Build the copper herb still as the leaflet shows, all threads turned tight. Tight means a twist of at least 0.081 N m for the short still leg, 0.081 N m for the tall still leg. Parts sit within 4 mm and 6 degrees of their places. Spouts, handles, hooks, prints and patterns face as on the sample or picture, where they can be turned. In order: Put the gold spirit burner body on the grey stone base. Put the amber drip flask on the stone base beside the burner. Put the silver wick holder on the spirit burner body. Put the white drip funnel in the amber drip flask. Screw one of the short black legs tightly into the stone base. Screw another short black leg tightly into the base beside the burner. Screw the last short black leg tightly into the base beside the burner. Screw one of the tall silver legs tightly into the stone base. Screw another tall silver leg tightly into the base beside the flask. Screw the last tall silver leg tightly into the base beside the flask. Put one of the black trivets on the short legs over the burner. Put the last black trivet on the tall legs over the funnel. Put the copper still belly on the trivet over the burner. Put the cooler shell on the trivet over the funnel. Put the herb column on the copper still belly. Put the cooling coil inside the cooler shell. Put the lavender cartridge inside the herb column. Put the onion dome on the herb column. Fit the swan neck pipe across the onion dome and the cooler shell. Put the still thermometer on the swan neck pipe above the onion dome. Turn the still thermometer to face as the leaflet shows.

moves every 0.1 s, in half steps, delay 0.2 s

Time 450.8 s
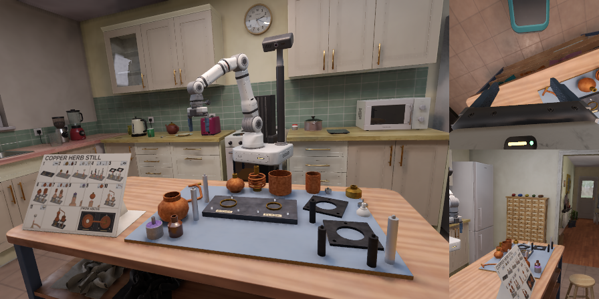C511 R462537565500600501581500442110e526441621

hold
R500494500
R500480500e500482500
R500462500e500464500
R500450500e502452501
R500448500e502454501
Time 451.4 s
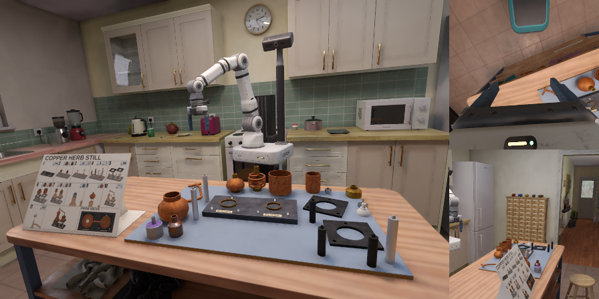C511 R462534564500600501581500442110e526440621

R500452500e502456501
R500464500e498458499
R500480500e497468498
hold
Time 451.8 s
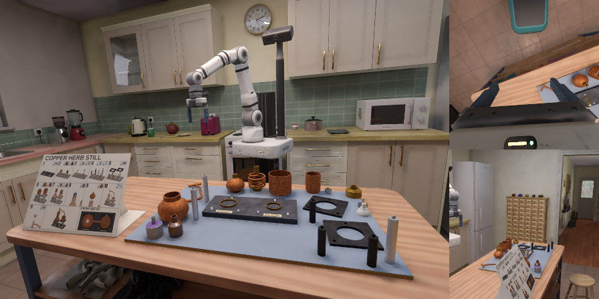C511 R462525564500600501581500442110e526430621

hold
hold
hold
hold
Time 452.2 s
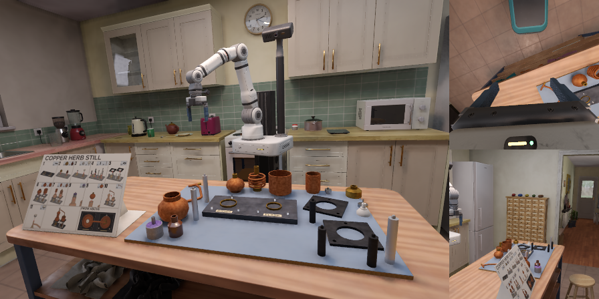C511 R462523564500600501581500442110e526426621

R500500500 B500500505
B500500515
B500500531
R503500500 B500500549
B500501565
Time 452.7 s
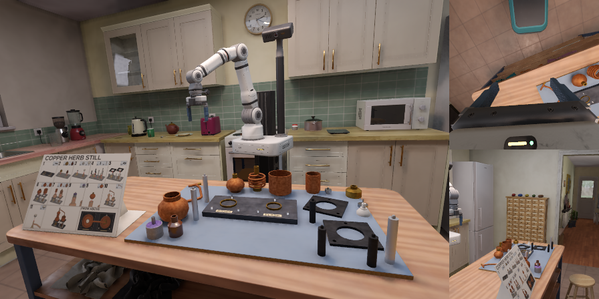C511 R463522564500600501582500442110e526426620

B500501579
R501498498 B501502591
B502503602
B501503608
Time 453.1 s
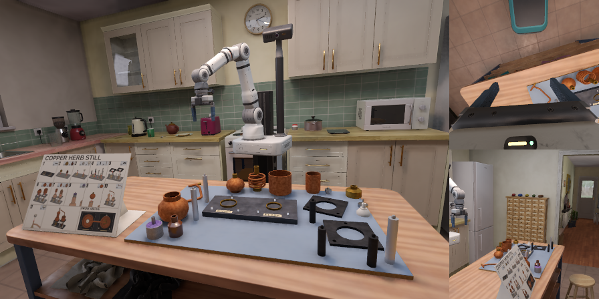C511 R473523555500600501588500452110e529426618

R500502500500498500500 B499502613
R500498507 B501506609
B502509600
B499506591
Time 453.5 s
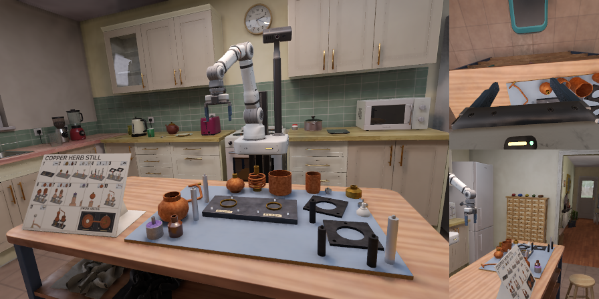C511 R494522540500600500596500473110e535426614

R493498507 B498506583
B500511563
R506502492 B499511552
R497500500500502500500 B499510540
